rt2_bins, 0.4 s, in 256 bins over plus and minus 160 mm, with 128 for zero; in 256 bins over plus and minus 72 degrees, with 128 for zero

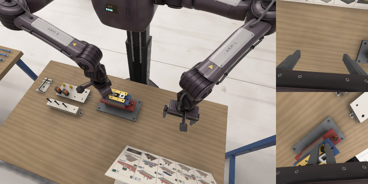R 404 -6 149, 0 -1 -100, -56 -83 1, 15. L 423 361 172, 0 0 -100, 1 -100 0, 110. Base. Camera 709 287 857, -46 -18 -87, -31 95 -3

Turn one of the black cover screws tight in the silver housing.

0 128 132 128 129 128 209 255 128 128 128 128 128 128 0 128 128 128
